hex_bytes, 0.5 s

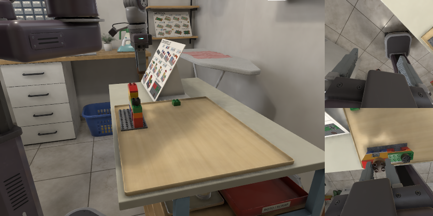R -83 157 825, 3 100 6, 28 5 -96, 30. L -411 51 1111, 0 100 -1, 68 0 -73, 94. Base. Camera 362, -1 37 93, 100 2 0

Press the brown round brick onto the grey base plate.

3F7A57AA67EB7B9890CC57FA8017FE800800800000800800800
